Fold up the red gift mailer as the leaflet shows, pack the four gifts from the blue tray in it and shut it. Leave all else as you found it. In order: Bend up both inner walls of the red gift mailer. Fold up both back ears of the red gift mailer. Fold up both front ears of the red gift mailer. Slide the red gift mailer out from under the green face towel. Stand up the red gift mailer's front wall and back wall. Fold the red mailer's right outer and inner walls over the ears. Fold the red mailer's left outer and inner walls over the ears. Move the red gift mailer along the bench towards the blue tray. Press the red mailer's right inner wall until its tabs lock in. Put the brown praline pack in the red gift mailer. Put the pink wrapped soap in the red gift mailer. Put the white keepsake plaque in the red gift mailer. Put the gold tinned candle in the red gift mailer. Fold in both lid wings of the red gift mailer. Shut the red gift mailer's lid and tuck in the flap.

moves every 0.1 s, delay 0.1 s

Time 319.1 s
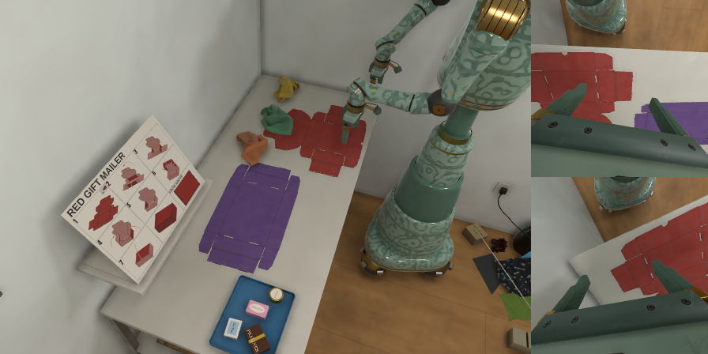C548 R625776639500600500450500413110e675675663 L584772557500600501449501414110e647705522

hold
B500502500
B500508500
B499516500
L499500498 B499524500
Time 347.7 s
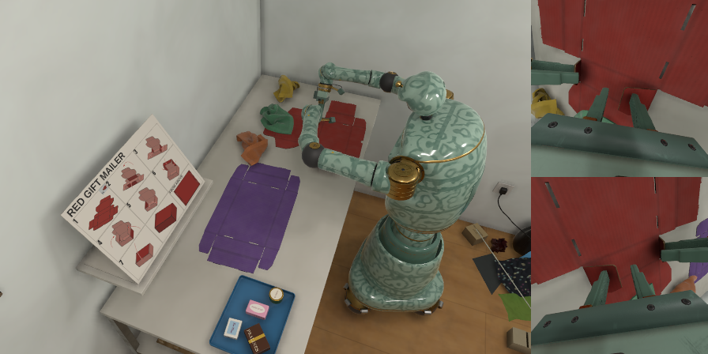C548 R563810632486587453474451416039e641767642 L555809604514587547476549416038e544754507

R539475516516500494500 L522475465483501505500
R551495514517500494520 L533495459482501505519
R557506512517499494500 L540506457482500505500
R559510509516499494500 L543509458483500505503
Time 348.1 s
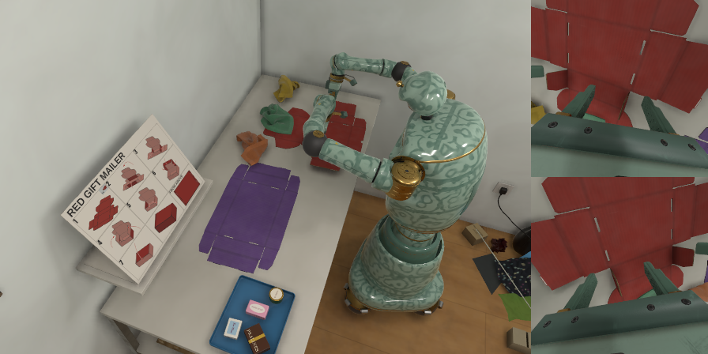C548 R579802638492596475472474408083e653758649 L565802590508596526472527408082e543739505

R558514502512500495500 L545513464486500504500
R556517495509500496500 L548517471490500503500
R554520491507500497500 L549519475492500502500
R549519490505500497503 L545519478494500501500
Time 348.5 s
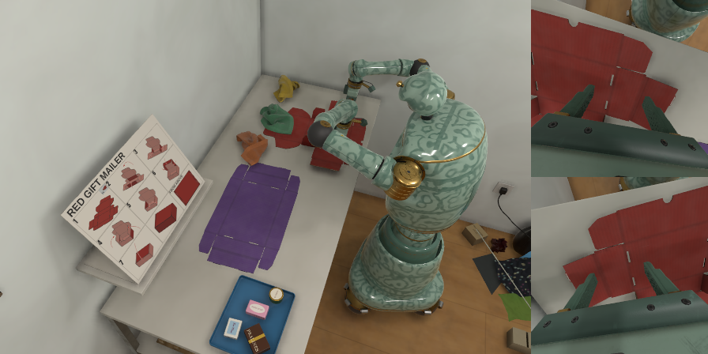C548 R602808639497600492471491405083e674756651 L584808576502600509472510405085e547731510

R532513493503500498500 L530512486496500500500
R514505497 L513505494
R503501499
hold
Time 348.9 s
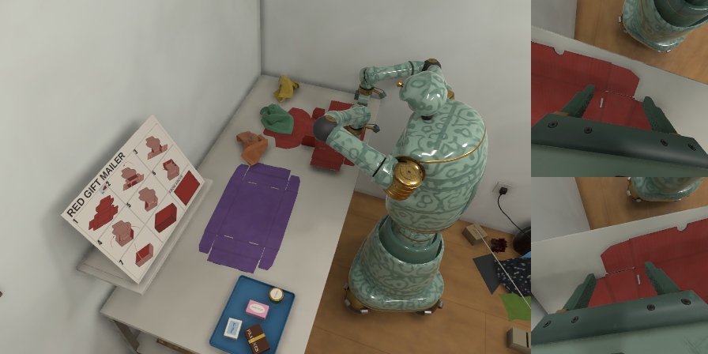C548 R614812637499600496471496404086e686755650 L594812572502600505472505404085e551731516

hold
hold
hold
R501519502 L501519502
R502536504500499500500 L502536503
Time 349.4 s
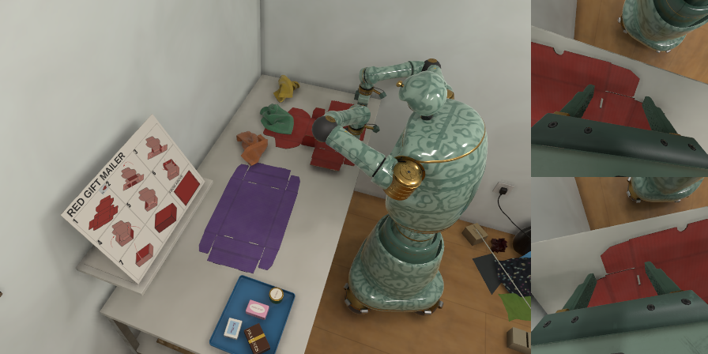C548 R614813637499600495471495404086e686755650 L594812572502600505472505404085e551731516

R502536503 L502535503
R500521500 L502521503500500501500
R499509493 L503509505
R498502489501500500500 L504502509
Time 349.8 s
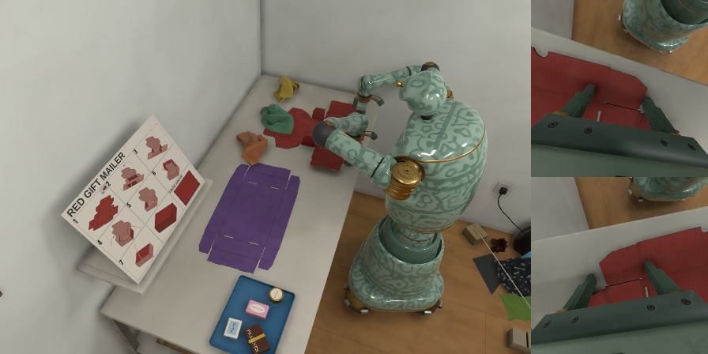C548 R614825638499600495472495404086e686759650 L595824573502600504472504404085e552739520

R497496490503500499500 L504496510498500500500
R498490494505500498500 L502489508495500501500
R498486492507500497497 L502485507492500503500
R497485489508500497500 L503484508492500503500
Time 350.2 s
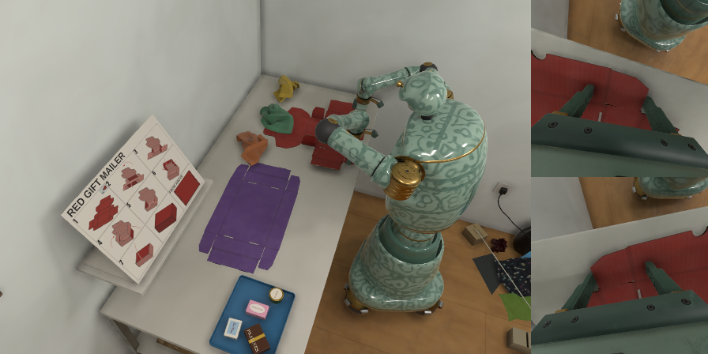C548 R613823636501600502471502404088e683760650 L596823575500600498471498404087e556738523

R496487488508500497500 L504486510492500502500
R496490488506500498500 L504489510494500502500
R498498494500500500500 L502497504500500500500
R501505502493499502500 L499504497507500498500
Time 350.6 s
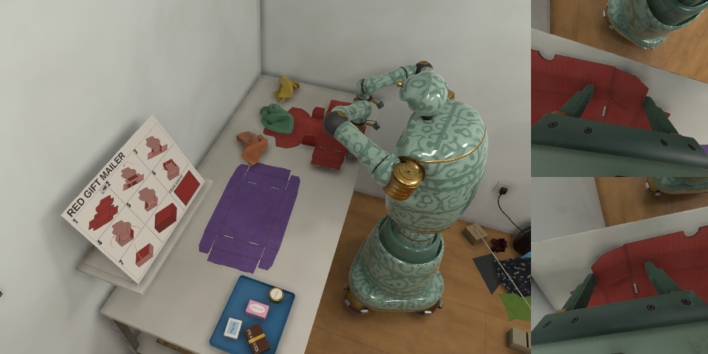C548 R613817633505599516471517406087e677759651 L596817578496599484472484405087e563735530

R504505509490499503500 L497504489509500497500
R505500513490500503477 L496498485509500497476
R506497516488501504500 L495496483513500496500
R506497516484500506477 L494498483517499495467
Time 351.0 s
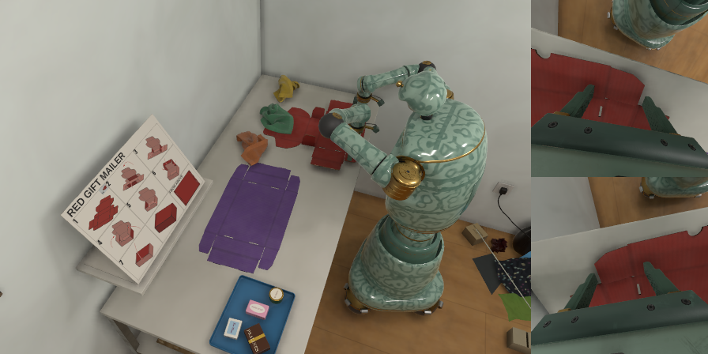C548 R613819637503600506472506404067e682758651 L595818574498600494471493404077e557734524

R505498516481500507500 L495500484519500494500
R505500514481500507494 L496501486519500494494
R503504507481500506500 L499504492519500494500
R501507500482500506497 L501507499518500494497e480530468
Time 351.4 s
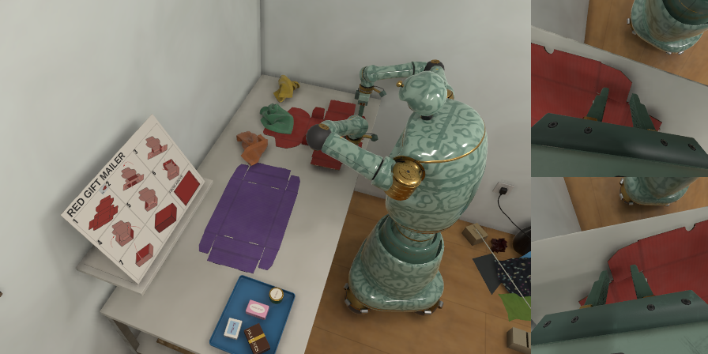C548 R615818643495598480472480406038e690756649 L593818568506598520472521406038e545736508

R499507495482500506500 L502507505518500494500
R498504491484500505500 L502504509516500495500
R496494487489500504500 L504494511511500497500
R495484485 L505484515506500499500
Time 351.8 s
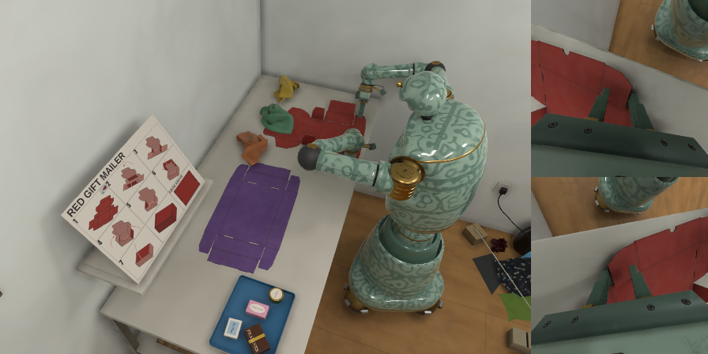C548 R615821642488589456474454415035e691758649 L594820569513589543475545414035e538748496

R493479479 L507479521
R492480473 L508480526
R490485468499500500500 L510484531
R489491465 L511491535
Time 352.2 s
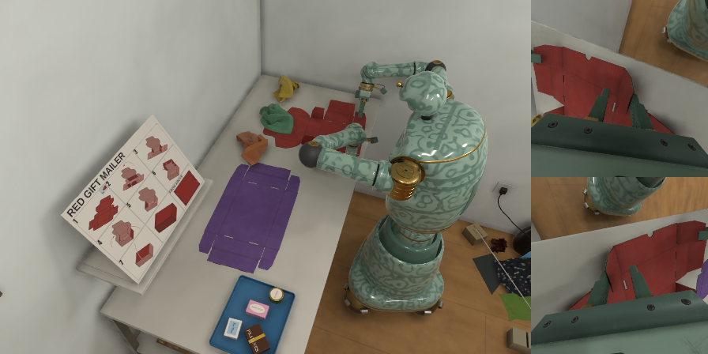C548 R613813633486587453475451417035e692757649 L596813577514587548475550417035e540745500

R489503465 L511503535
R489514467 L510513532
R492522474 L508521525
R495523482 L506524517
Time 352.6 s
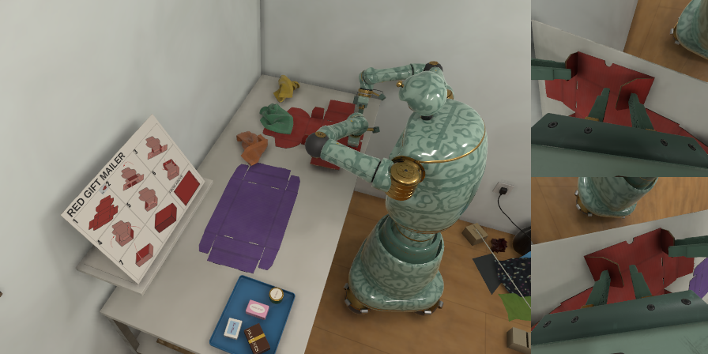C548 R608814619487587452475450417035e688759650 L600813591514587547475550417035e547746512

R498515491 L503516508
L501506502
hold
hold
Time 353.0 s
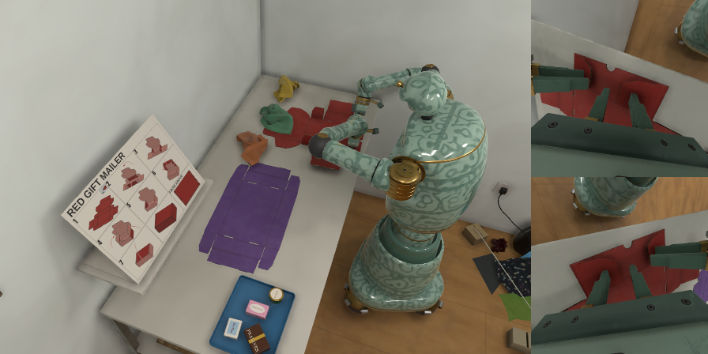C548 R607820615486587452475450417035e686762649 L602819596514587548475550417035e549751516

R503481507 L498481492e494482493
R504460515500500500500 L494460485499500500500
R500450521506500499500 L487450482495500501500
R492454521511500498508 L480456484489500502500
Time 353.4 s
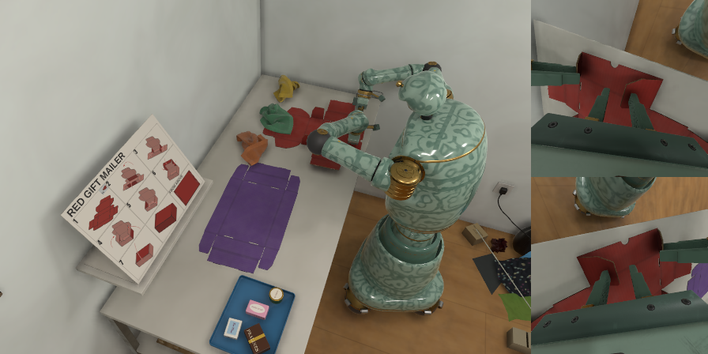C548 R608810619486587453475451416035e688759650 L600809592514587547475549416035e548744514

R473468519515500501500 L466474493486501502500
R456482516517501505508 L455491502485501501497
R447490513517500508500e458500503 L448501506485501500500
R446490512517500510508 L448503507486501500500
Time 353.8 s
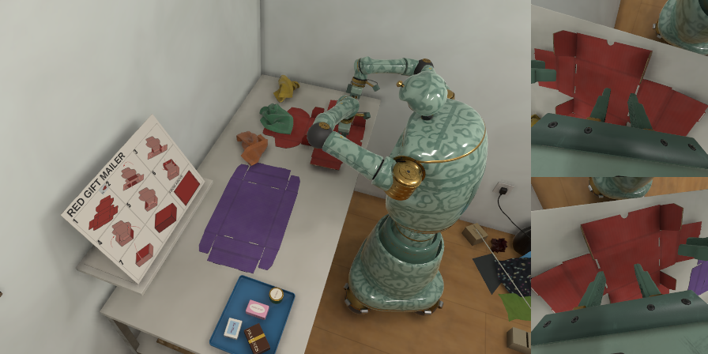C548 R595799626483595473476469408051e678756651 L585801590512595529474531409032e547733510

R446490512518500510500 L449503507486501500500
R446490512518501510508 L448503507486501500497
R445490512517501510500 L448503507487501501500
R445491512516501510504 L450503507488501501500
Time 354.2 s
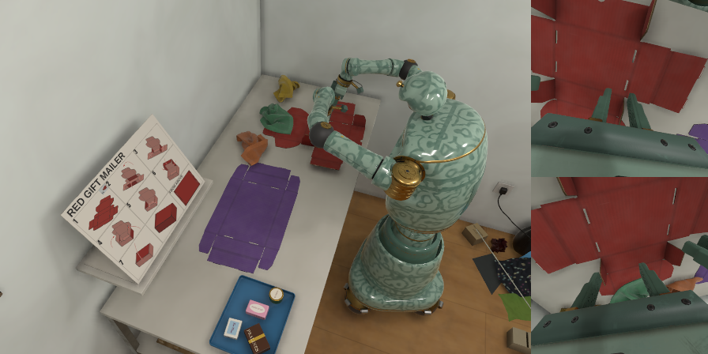C548 R572795631470595496479489403067e660756650 L563802593514599509472513405029e549737515

R445496511514500511500 L461502506490500501500
R446501512511500511500 L474502503493500501500
R446508512507500512500 L487501501
R446513512504500513500 L495500500
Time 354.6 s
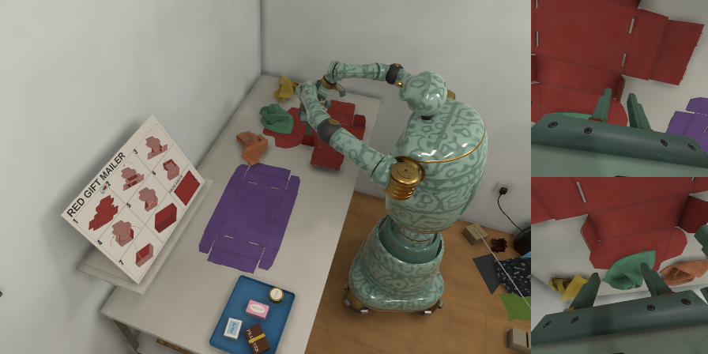C548 R549795635456589511479502402071e644759645 L549803595515599497472501404029e558743526

R446515512502500513500
R446515513502500513504 L500499500
R447516512502500512500
R451514511502499512500 L500499500499500500500
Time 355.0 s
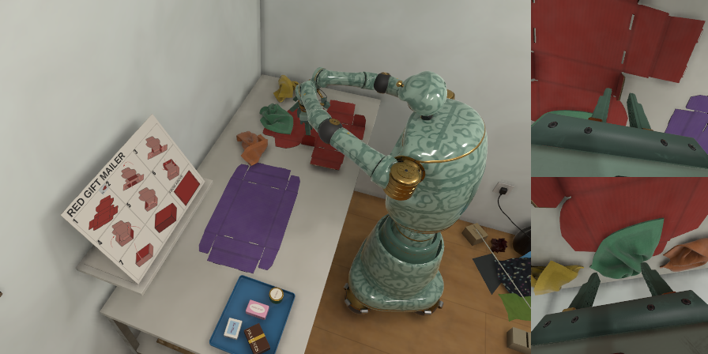C548 R526801639442581513479500402075e632765637 L548803595514599497472501404029e559743527

R468509507
R487503504501500504500
R498499502501501502500
hold
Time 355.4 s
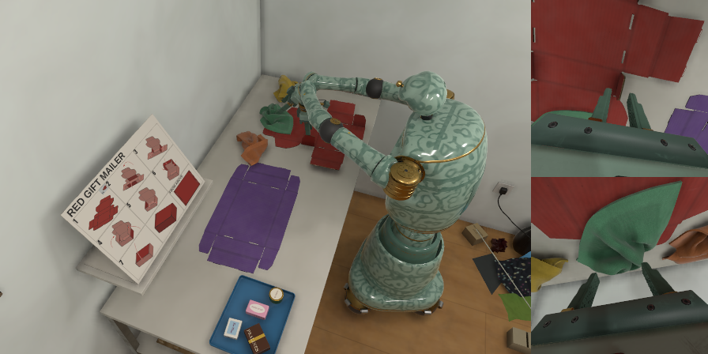C548 R515805641435575513480500402075e623768630 L548803595514599496472500404029e560743528

hold
hold
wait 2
L501499499
hold
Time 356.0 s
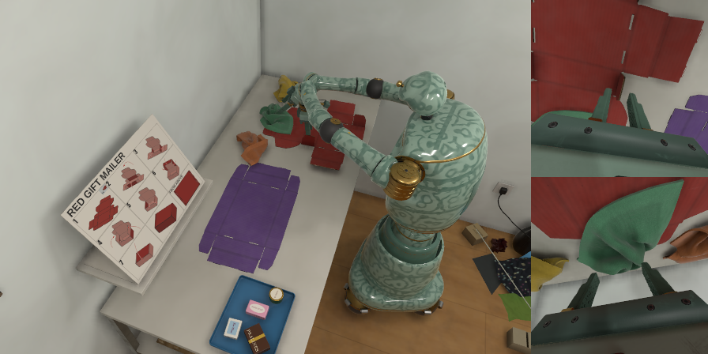C548 R515805641435575513480500402075e623768630 L548803595514599496472500404029e560743528

L501499499
L501499499
hold
hold
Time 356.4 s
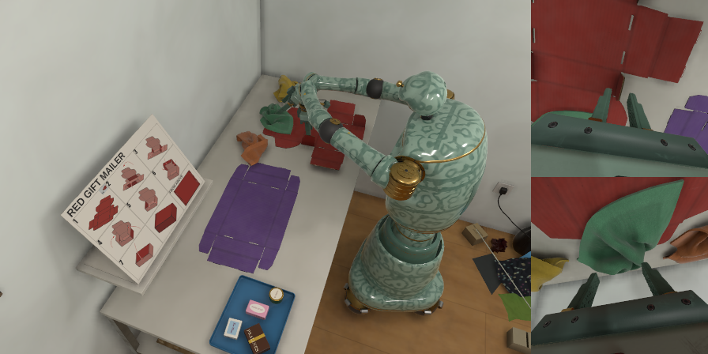C548 R515805641435575513480500402075e623768630 L548803595514599496472500404029e560743527

R500510500 L499510500503500498500
R500522501500499500500 L497521500506499496500
R499529501 L496527500507499494500
R498527500 L497524500507500494500
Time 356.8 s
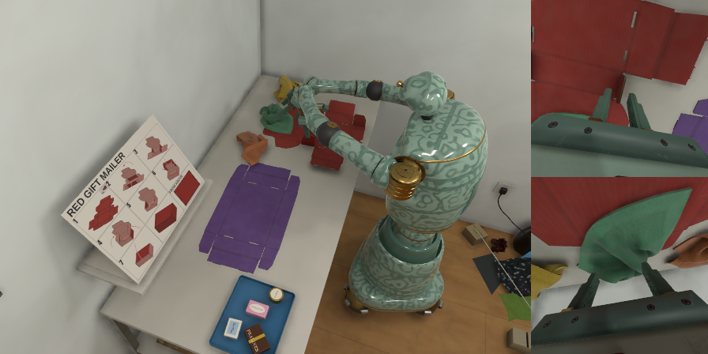C548 R515811642435575513480500402075e623770629 L547808595518598501472506404029e557746525

R500521500 L499516500
R501515500 L500507500502499499500
R501513500 L501502500
R501511499
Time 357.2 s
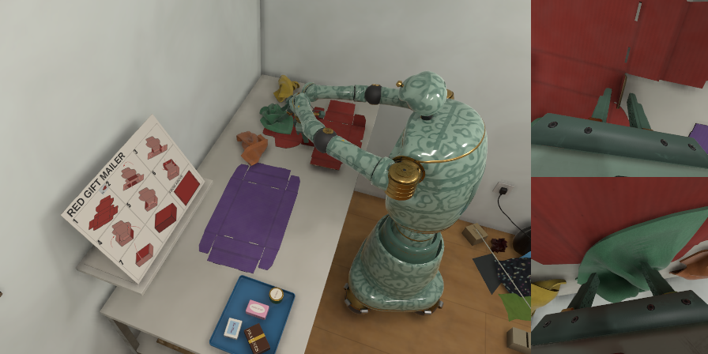C548 R514819642435575513480500402075e622774626 L547814595522597506473512404029e555751523

R500507499 L500501499
hold
R501500500
R501501500500500500490 L501499500500501500471
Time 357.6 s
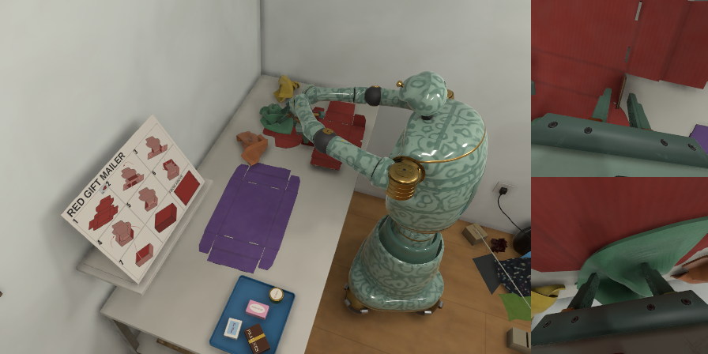C548 R514822642435575513480500402075e622775625 L547815595522597506473512404029e555751523

R501500500500500500490
R501500500500500500490 L501499500500500500500
R500500500500500500490 L500500500
R500500500500500500490
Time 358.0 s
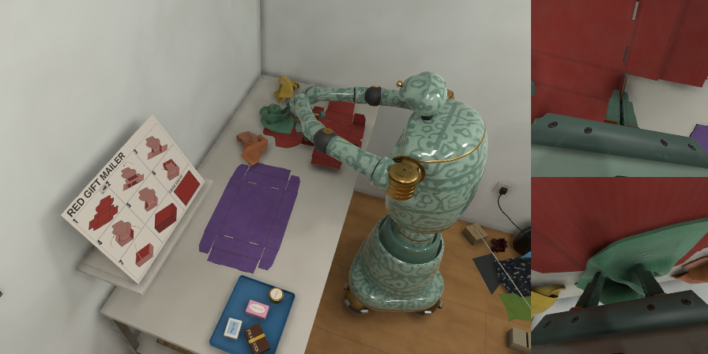C548 R514822642435575513481500402055e622775626 L547815595522597506473512405002e555751523

R500500500500500500490
R500500500500500500490
R500500500500500500490
R500500499500500500490
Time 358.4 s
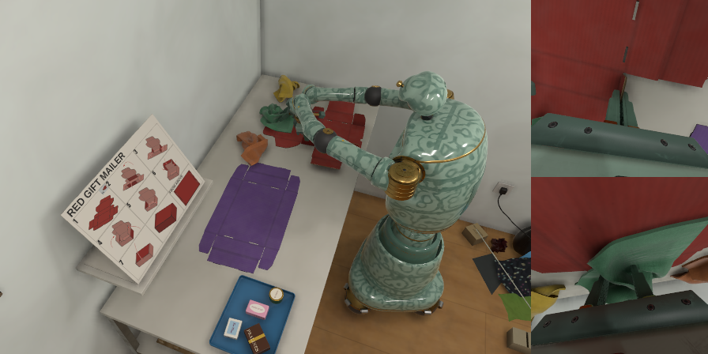C548 R514822642435575513481500402036e622775626 L547815595522597506473512405002e555751523

R501500499500500500490
R501500500500500500490
R500500500500500500490
R500500500500500500491
